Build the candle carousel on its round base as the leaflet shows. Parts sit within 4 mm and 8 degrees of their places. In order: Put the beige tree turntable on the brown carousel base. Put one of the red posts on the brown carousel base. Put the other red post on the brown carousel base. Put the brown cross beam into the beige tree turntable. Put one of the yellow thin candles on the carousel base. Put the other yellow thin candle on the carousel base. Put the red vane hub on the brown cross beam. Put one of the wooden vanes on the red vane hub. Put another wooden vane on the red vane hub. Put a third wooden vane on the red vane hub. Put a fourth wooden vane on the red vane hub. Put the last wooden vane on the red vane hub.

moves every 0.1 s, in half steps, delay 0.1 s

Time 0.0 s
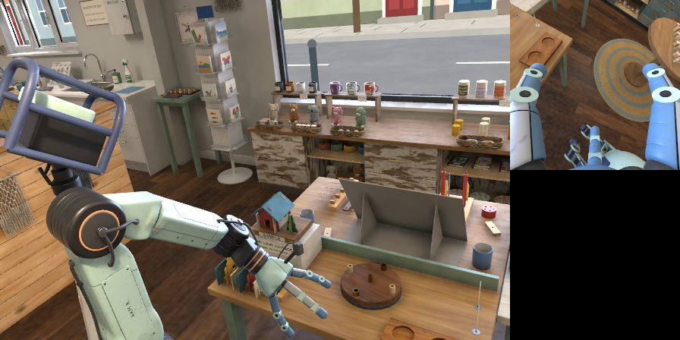C525 R505673432567566468448511415142t500418647i571541647m429541647e414582401

hold
B500501501
B501503505
B503506510
B505509516
B506512521
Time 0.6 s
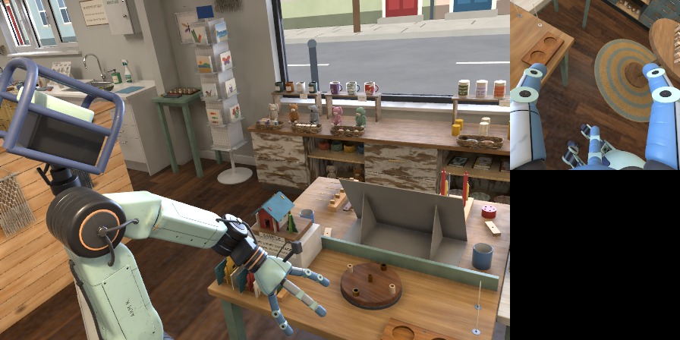C525 R504673435568566469450511414142t500418647i571541647m429541647e414582402

B507514526
B508517530
B510520535
B511522539
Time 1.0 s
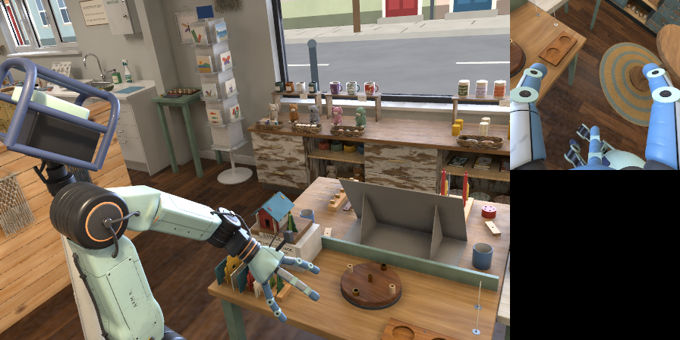C525 R501673448570566474456511411142t500418647i571541647m429541647e413582408

B512525543
B513528548
B513530552
B514531554
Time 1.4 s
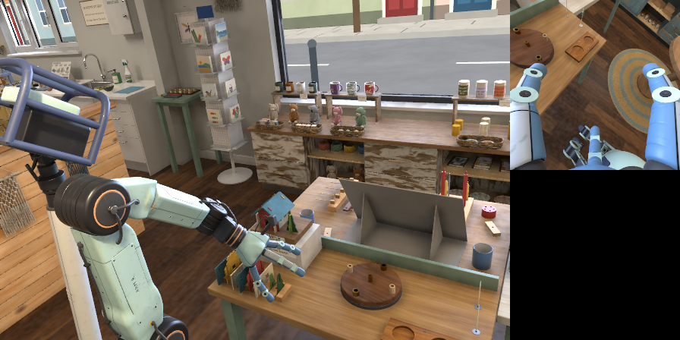C525 R492673469573566483468511406142t500418647i571541647m429541647e410582419

B515533557
B516535561
B516536564
B517537565
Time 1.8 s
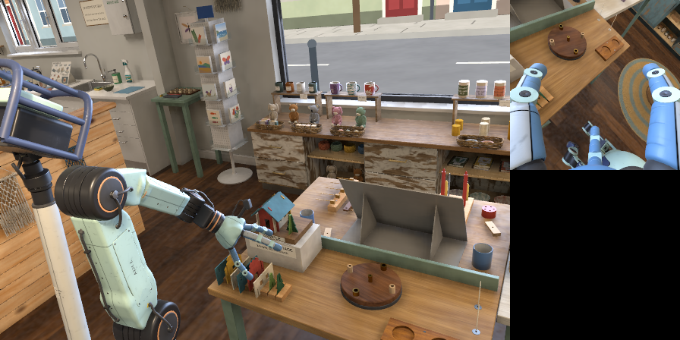C525 R477673495575566496485511402142t500418647i571541647m429541647e405582431

B517539567
B517540568
B518540569
B518540570
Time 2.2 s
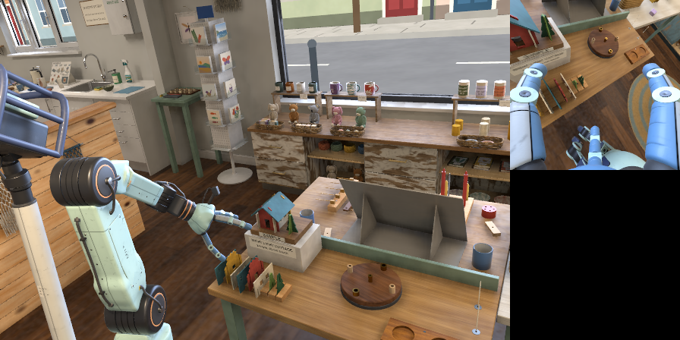C525 R456673519574566509503511401142t500418647i571541647m429541647e395582445

B518541571
B518541570
B518540569
B517539568
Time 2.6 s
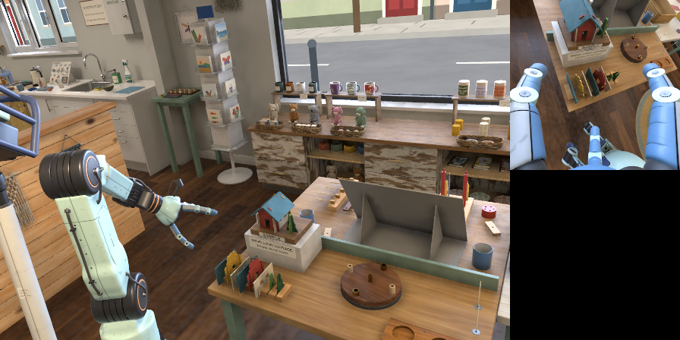C525 R422673545570566527527511404142t500418647i571541647m429541647e383582457

B517539568
B517539567
B517537565
B516536562
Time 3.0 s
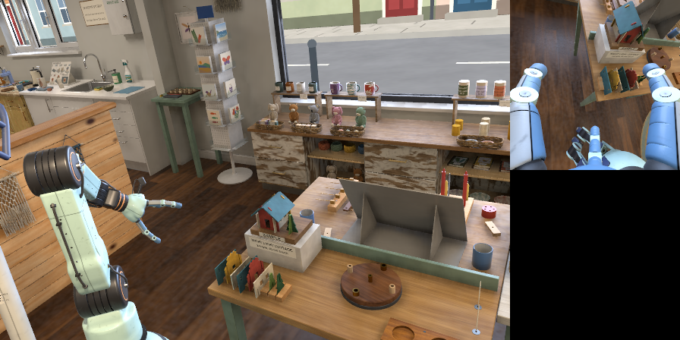C525 R389673560563566541546511412142t500418647i571541647m429541647e369582465

B515534559
B514532556
B514531553
B514529550
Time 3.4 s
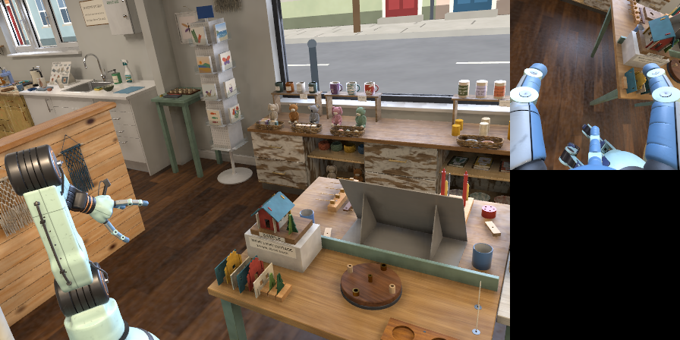C525 R358673567554566551561511421142t500418647i571541647m429541647e355582470

B512526546
B511523541
B510521537
B509518532
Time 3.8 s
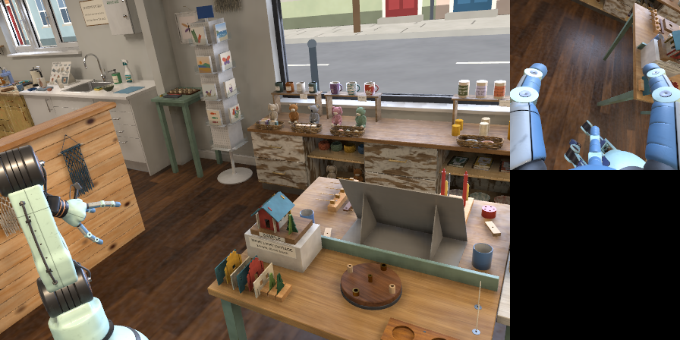C525 R333673568547566559571511431142t500418647i571541647m429541647e344582473

B508516528
B506513523
B505510519
B504507513
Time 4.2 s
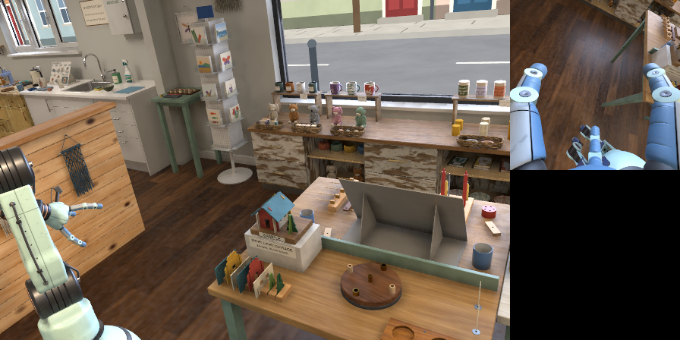C525 R318673568541566562577511437142t500418647i571541647m429541647e337582473

B502505508
hold
B502499499
B505497497
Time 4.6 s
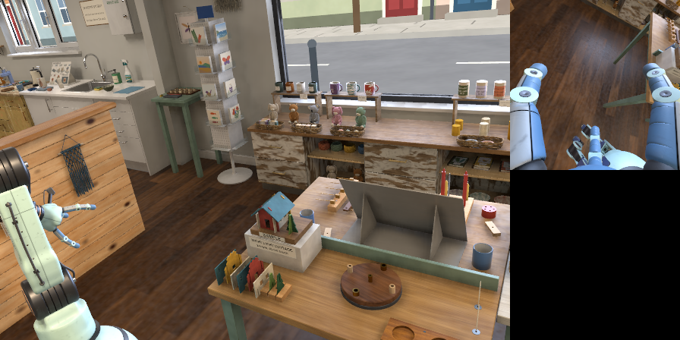C525 R313673567539566563579511440142t500418647i571541647m429541647e335582473

B509496495
B513495494
B516494492
B519493490
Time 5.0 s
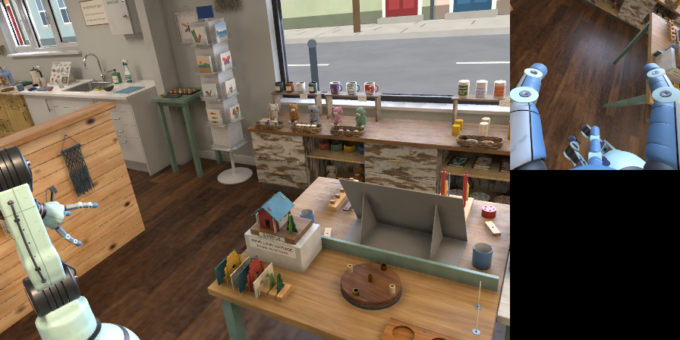C525 R314673571540566563578511439142t500418647i571541647m429541647e334582477

B522491489
B525490487
B528488485
B531487484
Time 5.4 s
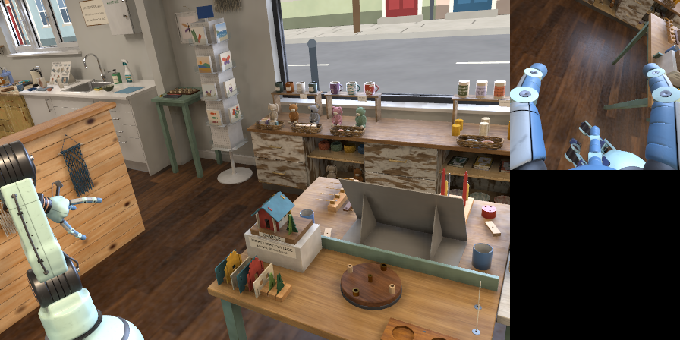C525 R315673581542566562576511436142t500418647i571541647m429541647e332582486

B535485482
B538484481
B540483479
B543482478
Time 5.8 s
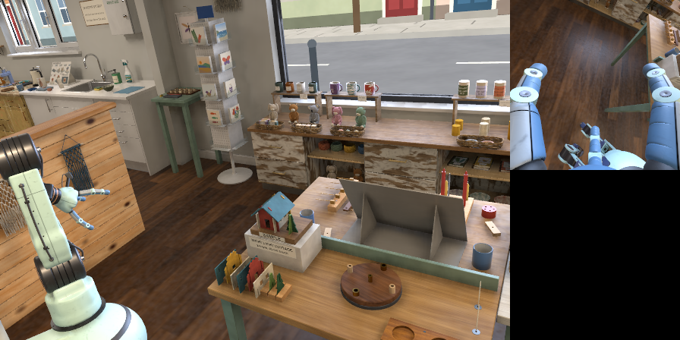C525 R318673597546566559573511432142t500418647i571541647m429541647e330582502

B546481476
B549479475
B550478473
B552477472
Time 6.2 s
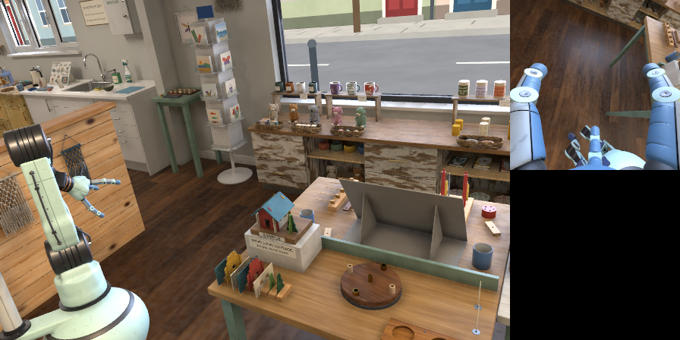C525 R322673619550566556567511427142t500418647i571541647m429541647e327582523

B555476471
B557476471
B559475469
B561473468
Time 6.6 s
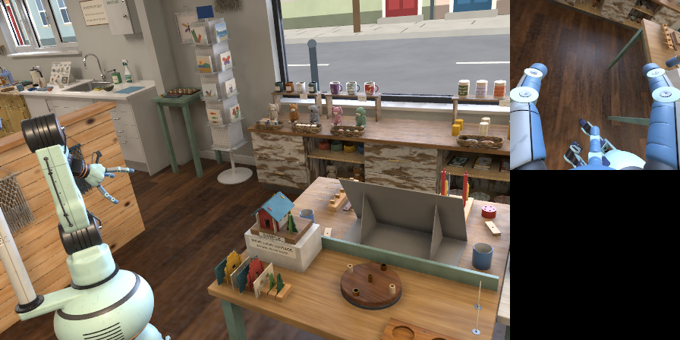C525 R329673641554566552562511422142t500418647i571541647m429541647e327582548

B563472468
B563472467
B565472466
B566471465
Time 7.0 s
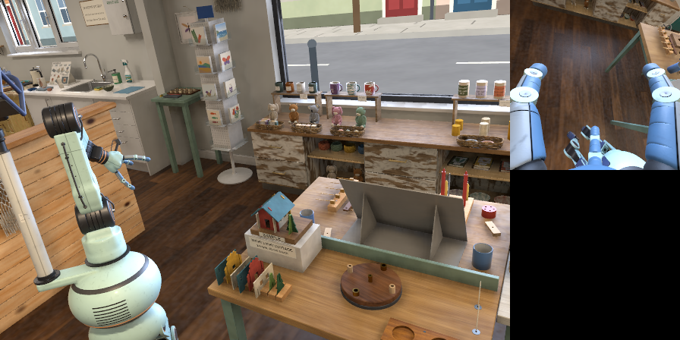C525 R342673672559566546553511416142t500418647i571541647m429541647e329582577

B567471465
B568470464
B568470465
B569470464
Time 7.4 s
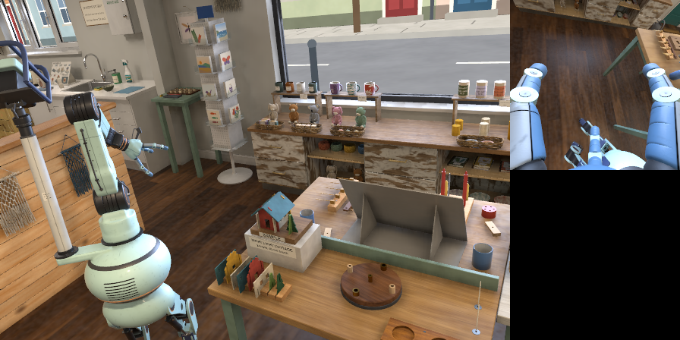C525 R357673701564567539543511411142t500418647i571541647m429541647e334582608

B569470464
B570469464
B570469464
B569469463
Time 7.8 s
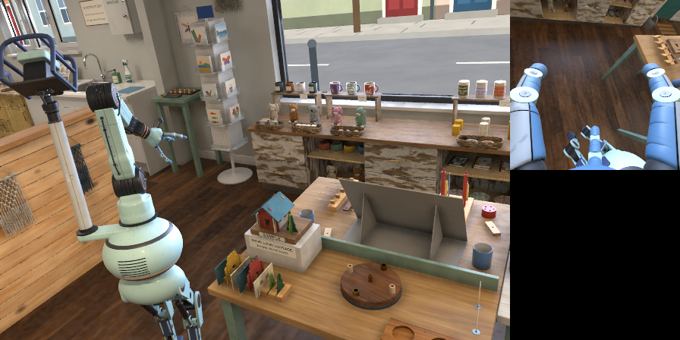C525 R376673729568566532533511406142t500418647i571541647m429541647e343582639

B569470464
B569470464
B568470465
B566471465
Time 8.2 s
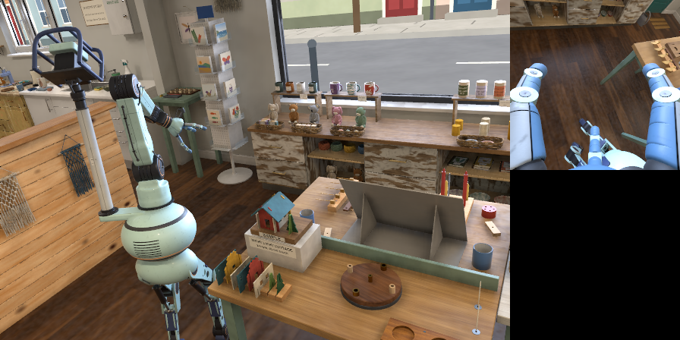C525 R399673755571566524523511403142t500418647i571541647m429541647e356582669

B565471465
B565472466
B564472467
B562473468
